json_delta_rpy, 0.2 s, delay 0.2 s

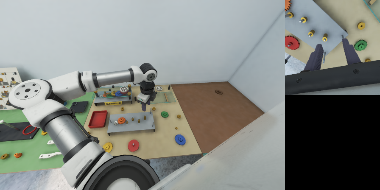R 550 -207 148, 0 0 -100, 56 -83 0, 43. Base. Camera 243 -35 590, 64 -31 -71, -43 -90 0

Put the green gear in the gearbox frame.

{"arm": {"position": {"x": -7.2, "y": -41.5, "z": -13.3}, "rotation": {"roll": -0.3, "pitch": -0.2, "yaw": -3.8}}}
